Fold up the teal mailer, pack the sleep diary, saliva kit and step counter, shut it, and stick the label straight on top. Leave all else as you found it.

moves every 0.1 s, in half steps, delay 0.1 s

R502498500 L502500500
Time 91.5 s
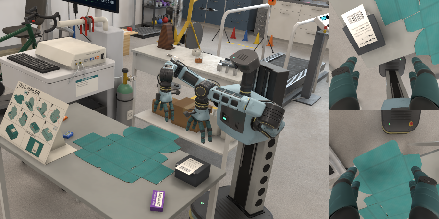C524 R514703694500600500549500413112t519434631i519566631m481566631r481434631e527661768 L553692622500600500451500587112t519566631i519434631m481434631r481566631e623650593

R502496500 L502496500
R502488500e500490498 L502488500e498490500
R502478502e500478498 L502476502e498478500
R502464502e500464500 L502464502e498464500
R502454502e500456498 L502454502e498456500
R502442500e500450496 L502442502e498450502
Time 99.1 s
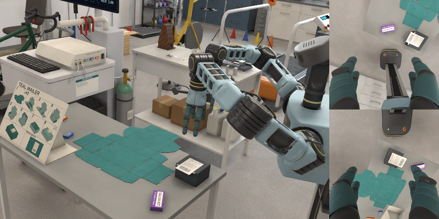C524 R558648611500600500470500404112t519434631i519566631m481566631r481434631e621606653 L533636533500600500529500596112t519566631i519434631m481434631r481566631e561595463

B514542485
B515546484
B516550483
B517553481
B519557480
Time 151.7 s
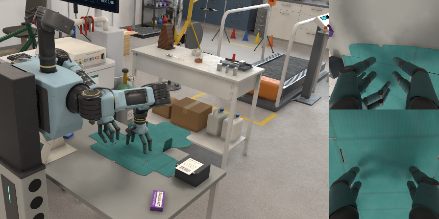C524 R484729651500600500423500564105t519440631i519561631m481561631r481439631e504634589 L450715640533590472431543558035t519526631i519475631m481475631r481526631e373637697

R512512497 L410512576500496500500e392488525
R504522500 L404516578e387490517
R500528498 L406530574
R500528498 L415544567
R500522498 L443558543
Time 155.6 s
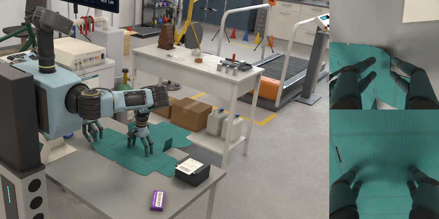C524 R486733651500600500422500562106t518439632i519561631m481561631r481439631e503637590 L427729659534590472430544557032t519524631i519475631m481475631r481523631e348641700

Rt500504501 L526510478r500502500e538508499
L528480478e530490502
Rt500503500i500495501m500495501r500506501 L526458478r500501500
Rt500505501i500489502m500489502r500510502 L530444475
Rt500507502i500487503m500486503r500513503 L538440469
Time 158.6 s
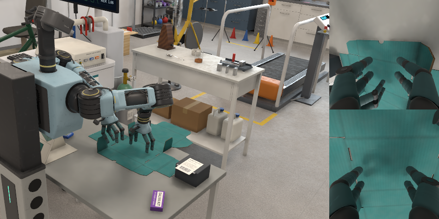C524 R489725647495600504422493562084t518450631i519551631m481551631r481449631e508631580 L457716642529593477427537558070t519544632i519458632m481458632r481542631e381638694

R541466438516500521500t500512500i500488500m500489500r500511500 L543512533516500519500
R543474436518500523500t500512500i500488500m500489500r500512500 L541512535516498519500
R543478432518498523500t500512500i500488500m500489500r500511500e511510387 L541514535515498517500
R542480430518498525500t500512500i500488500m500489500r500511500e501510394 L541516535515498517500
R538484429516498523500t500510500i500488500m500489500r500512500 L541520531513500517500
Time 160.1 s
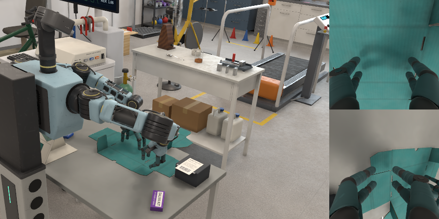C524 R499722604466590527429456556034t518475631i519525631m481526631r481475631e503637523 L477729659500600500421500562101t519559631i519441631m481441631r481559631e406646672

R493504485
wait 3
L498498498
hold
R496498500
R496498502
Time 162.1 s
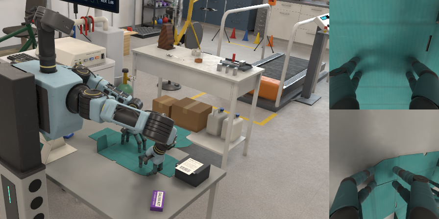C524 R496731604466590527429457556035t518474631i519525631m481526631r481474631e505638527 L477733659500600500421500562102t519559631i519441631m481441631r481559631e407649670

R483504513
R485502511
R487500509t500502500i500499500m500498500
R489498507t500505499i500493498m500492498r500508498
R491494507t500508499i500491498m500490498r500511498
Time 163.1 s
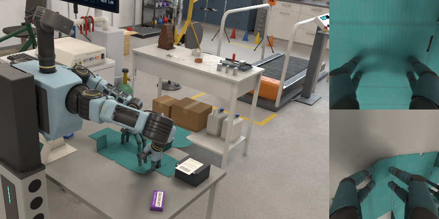C524 R494726605467591526429458556028t519472631i519517629m481516629r481472631e504637525 L477733659501600500422501562103t518560631i519442631m481441631r481560631e406649670

R464442531t500504500i500503501m500503501r500507499
R489468511t500503500i500504501m500505501r500505499 Lr500497501
R521500486i500505501m500505501 Li500498500
R541540466m500505501r500502500 Lt500497501
R543566464t500499501i500506501m500506501r500498501 Lt500497501
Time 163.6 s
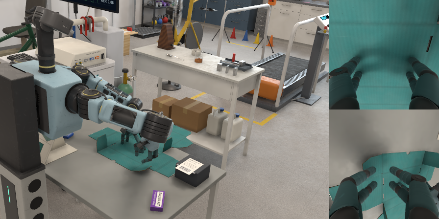C524 R493718607466590527429457556028t519476631i519520630m481520630r481477630e503637523 L476733659500600500422500562103t518560631i519441631m481440631r481559631e407649670

R526572478 Lm500501500
R508560495
R487534511
R472510522 Lr500497501
R470480525 Lt500496501m500501500
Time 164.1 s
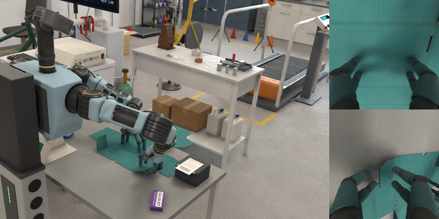C524 R496730604465590527429456556034t519475632i519525631m481525631r481475631e505639527 L476733659500600500422500562103t518560631i519441631m481441631r481560631e407649670

R474458522 Li500499499
R472444524
R462440529
R451448538e509488515 Lm500501500
R442462545t500500499e515490531
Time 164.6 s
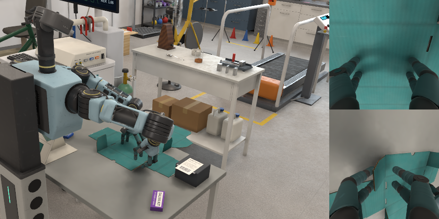C524 R489721610466590527429457556035t519475632i519525631m481525631r481474631e505637527 L477733659500600500422500562103t518560631i519441631m481441631r481560631e407649670

R438480551e520494549
R436498551e523498558 Lr500496500
R438518549e522504570 Lt501495501i500499501
R442534547r500501499e520510573 Li500500501
R451550540e516516571 Lr500497501
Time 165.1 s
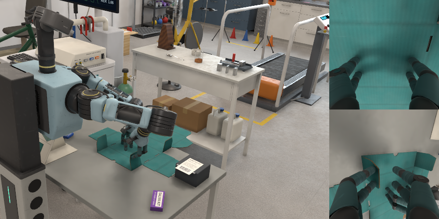C524 R475720621466590527429457556035t519474631i519525631m481525631r481474631e510637540 L477733659500600500422500562103t519559631i519440631m481440630r481558631e407649670

R460554529e511518559
R477520516 Lm500502501
R492474505 Li500501501
R506438496 Lt500496501
R515430491498500498500t500500501r500500501 Li500502501r500498501
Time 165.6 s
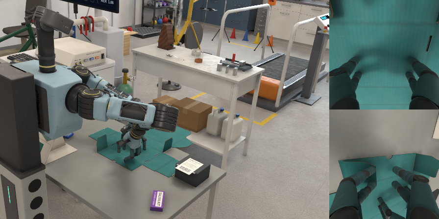C524 R470723625466590527429457556035t519475631i519525631m481525631r481475630e511637545 L477733659500600500422500562103t519559631i519440631m481440631r481558631e407649670

R531446489487500485500 Lm500503502
R545466488475498470500
R559480489466500459500
R565486489464500455500e507470558 Li500503501
R575494480468500458500e504472544
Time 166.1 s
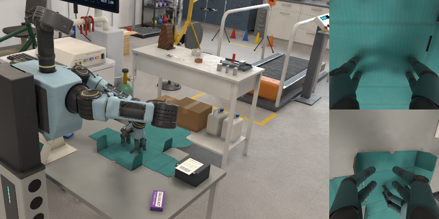C524 R480713621485598512423481561035t519474632i519526631m481525631r481475631e511632548 L477733659500600500421500562103t519559631i519440631m481440631r481558631e407649670

R576508472475500468500 Lt500497501r500499501
R558524475484500479500 Lm500504501
R531536483 Li500504501
R512534495
R502524500
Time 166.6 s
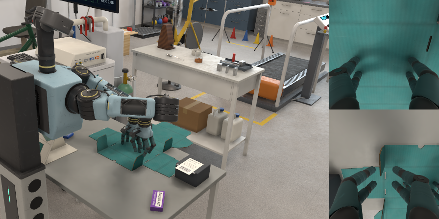C524 R491717617500600501421500562035t519475632i519526631m481525631r481475631e511631551 L477733659501600501421500562103t519559631i519440631m481441631r481559631e407649670

hold
hold
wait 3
R500502502 Lm500504501
R502502502 Li500504502
hold
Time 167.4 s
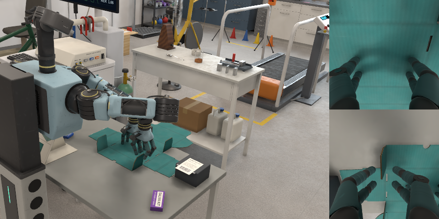C524 R491719617500600500421500561035t519475632i519526631m481525631r481475631e511632551 L477733659500600500421500562103t519559631i519440631m481441631r481559631e407649670

hold
hold
R500500500t500506499i500495500m500495500r500506499 L496522500t499497501
R502500498500502500500 L496524500i500505501
Rt500506500i500495500r500506500 L496526500
Rt500505500i500495500m500495500r500505500
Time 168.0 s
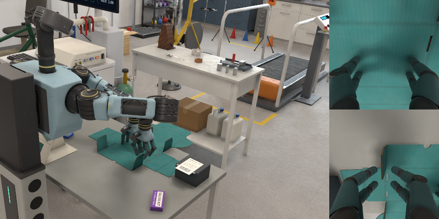C524 R491719617500600500422500562025t519480631i519521631m481521631r481480631e511632551 L477733659500600500421500562102t518559631i519441631m481441631r481559631e407649669

Rt500505500i500495500m500495500r500504500 L494528500r500498500
Rt500505500i500495500r500505500 Lm500503500
Rt500505500i500495500m500495500r500505500
Rt500505500i500495500m500496500 Lt500496502
Rt500505500i500495500m500496500r500505500 Lr500498501
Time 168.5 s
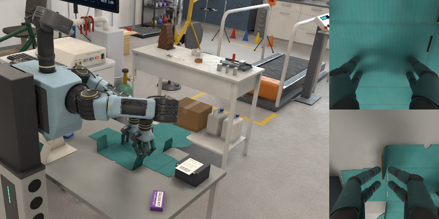C524 R491719617500600500422500562011t519487631i519515631m481515631r481486631e511632551 L477733659500600500421500562103t518559631i519441631m481441630r481560631e407650669

Rt500505500i500495500m500495500r500505500 Lm500503501
Rt500505500i500495500r500505500
Rt500505500i500495500m500496500r500505500 Lm500503502
Rt500504500i500495500m500495500r500505500
Rt500500499i500499500r500505500 Lt500495501
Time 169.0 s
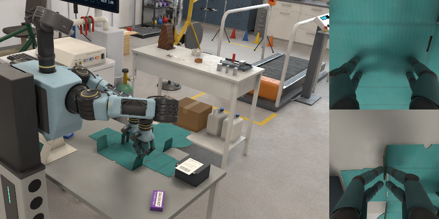C524 R491719617500600500422500562000t519493632i519510632m481509631r481492631e511632551 L477733659500600500421500562103t518559631i519441631m481441631r481559631e407650669

Rt500500499i500500499m500495500 Lr500498501
Rt500506497i500492496m500494497r500506497
Rt500516493i500478489m500481489r500519489 Lt501496501
Rt500523487i500467479m500470479r500530478 Li500505502
Rt500524485i500464475m500468476r500533475
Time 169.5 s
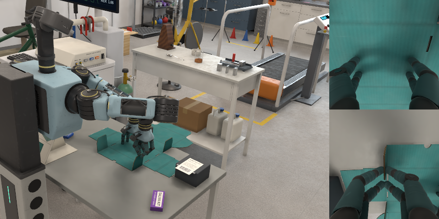C524 R491720617500600501422500562000t519495630i519508631m481505630r481496630e511632551 L477733659500600500421500562103t518559631i519441631m481441631r481559631e407649669

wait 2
R504504506m500469477
R509506511t500523486
R514506519
R518506523 Lr500498500
R522506528 L496528500t501496501i500506502
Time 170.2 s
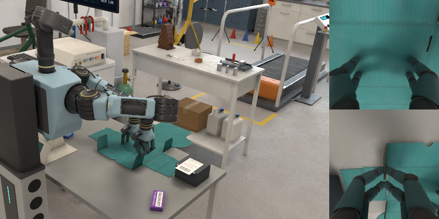C524 R493719618500600500422500562000t519495630i519508631m481505630r481496630e512632552 L477733659500600501421500562103t518559631i519440631m481441631r481559631e407650669

R525508532 Lr500498500
R529512538
R534518541
R536524543
R536530543
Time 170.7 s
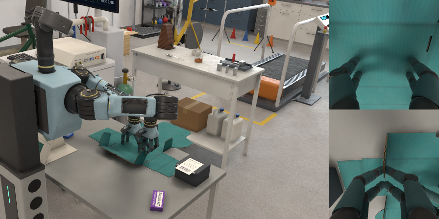C524 R498720625499600499422500562000t519495630i519507630m481505630r481496630e512633558 L477733659500600500421500562103t518559631i519440631m481441631r481559631e407650669

R534538541 Lm500504501
R531542538e497510540 Li500507501
R525546532e495514539 Le503506492
R520544524 Lr500498501
R514540519
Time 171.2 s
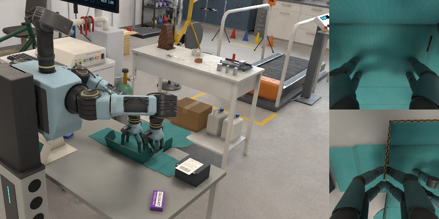C524 R504728633499600499422500562000t519495630i519507630m481505630r481496630e511635567 L477733659500600500421500562102t519559631i519441631m481441631r481559631e407649669

R511532513 Li500507502
R507524509
R504516506
hold
Lt501496502
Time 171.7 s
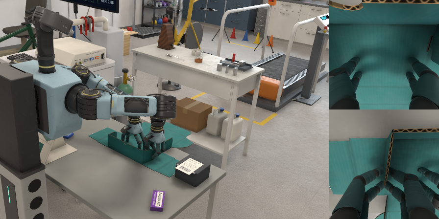C524 R505731634500600500422500562000t519495630i519507630m481505630r481496630e510637569 L477733659500600500421500562103t519559631i519441631m481441631r481559631e408649669

hold
hold
L496514500t501499502i500504503m500500502r500501501
L496496500500500500500i500503503r500502501
L494462499t501500501m500499502
L491428493t500501500i500502501r500503500
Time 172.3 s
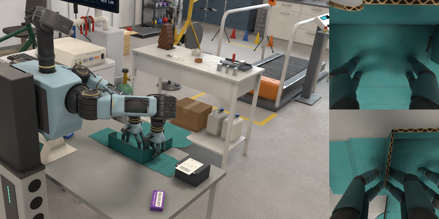C524 R505731634499600500422500562000t520495630i519507630m481505630r481496630e510637569 L477733659500600500421500562102t519559633i519441632m481441632r481560632e407647670

L480404480t500502499i500498499m500498499
L467404463t499503498i500496498r500501499e481434536
Ri501465475 L453420446i500495498e482438530
Ri501465475 L444442434m500499499e484450523
Ri501465475 L442480431e487474515
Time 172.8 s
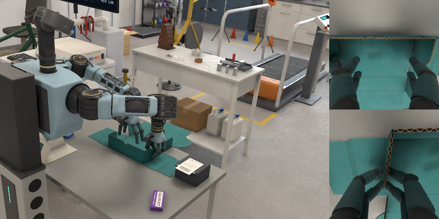C524 R505731634500600500422500562000t519495630i519507630m481505630r481496630e511637569 L470714651501600501421500562107t519562631i519439631m481439632r481562631e403634678

Ri501465475 L445518436e495498506
Ri502465475 L462560455e505526494
Ri502465475 L480586478e507544489
Ri502465475 L496590494e509550485
Ri502465475 L500578504e511548483
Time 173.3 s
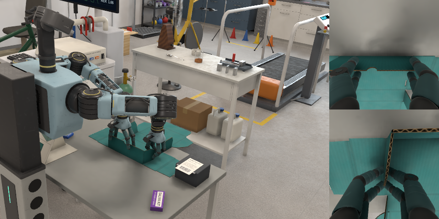C524 R505731634500600500422500562000t519495630i519507630m481505630r481496630e511637569 L463723642500600501421500562108t519562631i519438631m481438631r481562631e403639677

Ri502465475 L502558506
Rt498523486i502465475 L500544504
Ri502465475 L500532502
Ri502465475 L498526500
Ri502465475 L498522502
